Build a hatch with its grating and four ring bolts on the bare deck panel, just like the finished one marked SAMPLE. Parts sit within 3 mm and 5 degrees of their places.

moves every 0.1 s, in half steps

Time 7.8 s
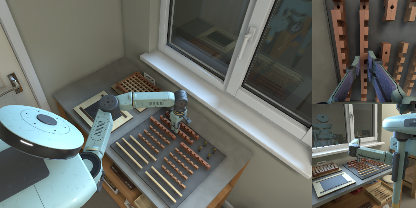C549 R541804469500600500427500432015e451747457

R500496500
R500484500
R499466501
R490442505
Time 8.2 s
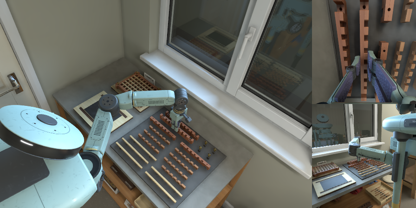C549 R541799469500600500427500432015e451746457

R475426512
R447436527500500503500
R421456540499500504500
R405478548496500504500
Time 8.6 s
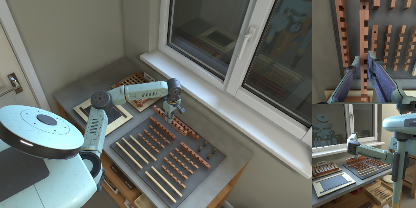C549 R528788475499600500427499432015e443740456

R399490548496500504500
R399498548497500506500
R401500549497500506500
R401500549497500506500
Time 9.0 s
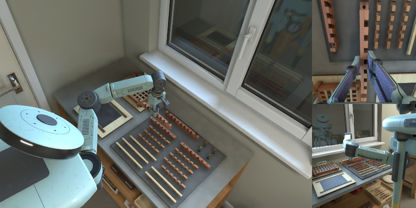C549 R507787485496600497427495432015e428739456

R400500551497500506500
R398500550497500506500
R398500550497500506500e446480482
R401500549497500506500e453474480
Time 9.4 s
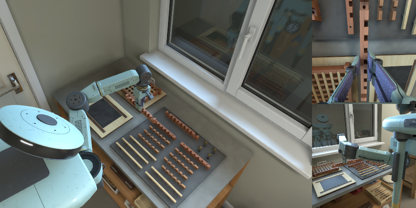C549 R486787496492600495427491432015e415738453

R404498549497500506500
R401500549
R402502548499500504500
R399506548497498506500
